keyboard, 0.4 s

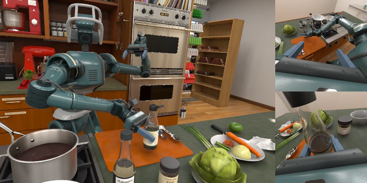R 93 329 636, 81 34 -49, -52 2 -85, 58. L -22 48 1053, -21 48 -85, -95 9 29, 110. Camera 1337, 2 24 97, 100 -6 0

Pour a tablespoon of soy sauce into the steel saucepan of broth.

R> r2 x10
